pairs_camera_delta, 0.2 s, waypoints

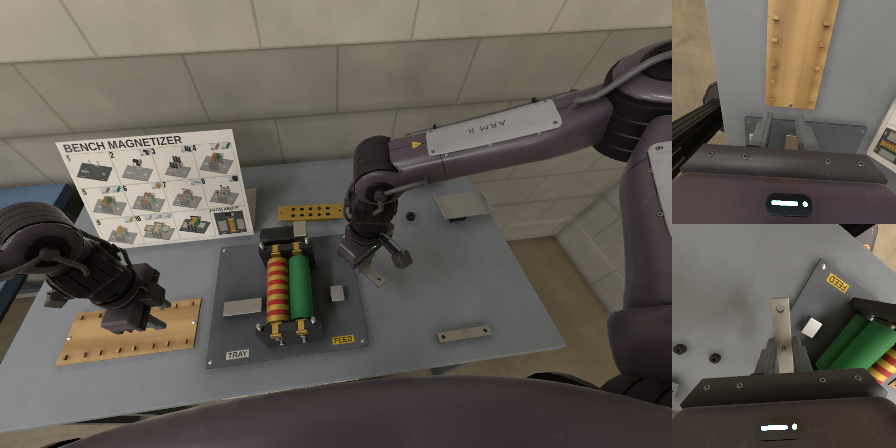R 59 89 616, 0 59 81, -74 54 -40, 21. L -360 186 564, 0 59 81, -14 -80 58, 33. Base. Camera 1509, 0 -59 -81

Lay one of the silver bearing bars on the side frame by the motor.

R: position x=-21 y=-19 z=-15 rotation rx=+0.0 ry=-4.9 rz=-6.9 grip=-5 | L: position x=+0 y=+0 z=+0 rotation rx=+0.0 ry=-0.1 rz=+0.0 | base forward=+0 left=+0 turn_left=+0.0
